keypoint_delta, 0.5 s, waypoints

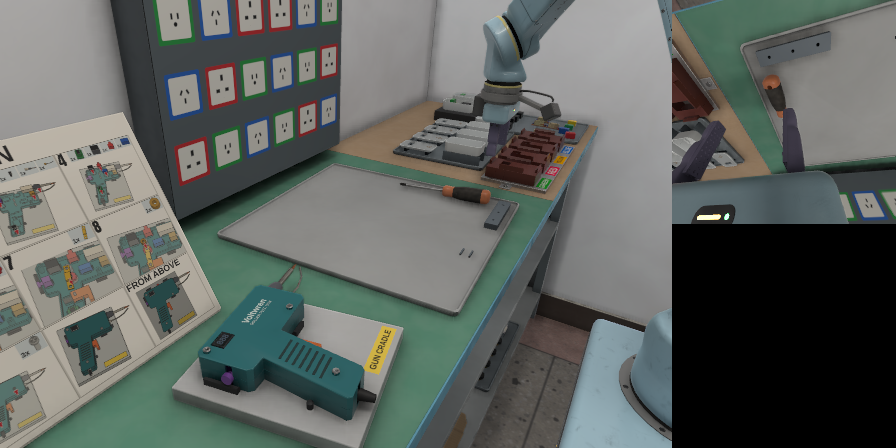R 295 285 859, 0 100 -1, -51 -1 -86, 72. Base. Camera 414, 1 46 89, 100 -1 0

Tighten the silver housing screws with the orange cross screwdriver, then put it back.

done
